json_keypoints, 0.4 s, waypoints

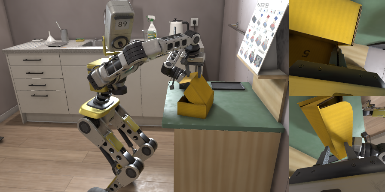R 476 -2 983, 1 34 -94, -100 3 0, 47. L 493 88 894, 91 -1 -42, 0 100 -2, 2. Base. Camera 722 -1190 1348, -38 85 -37, 92 39 -4
{"right": {"points": [475.3, -42.8, 1095.8, 509.7, -2.8, 983.0, 443.1, -0.8, 983.0]}, "left": {"points": [384.2, 88.4, 944.0, 493.1, 98.8, 893.4, 493.2, 76.6, 893.9]}, "base": [0.0, 0.0, 0.000]}

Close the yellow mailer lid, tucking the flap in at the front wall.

{"right": {"points": [476.8, -44.0, 1094.7, 511.6, -4.0, 982.0, 445.0, -1.9, 981.9]}, "left": {"points": [384.5, 88.6, 943.5, 493.4, 97.7, 893.1, 493.5, 77.7, 893.6]}}
